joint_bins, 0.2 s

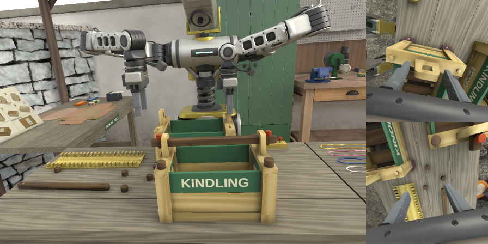R joints 109 46 -105 100 -78 87 140, 452 -208 257, 0 0 -100, 100 4 0, 69. L joints 109 32 -108 132 -83 74 6, 288 86 203, 0 1 -100, 100 -1 0, 67. Torso joints 457. Base. Camera 1173 2 433, -95 -10 -30, -9 99 -7

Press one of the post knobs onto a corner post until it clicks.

124 128 126 129 125 124 129 109 132 129 132 128 135 131 126 154 128 128 128 128
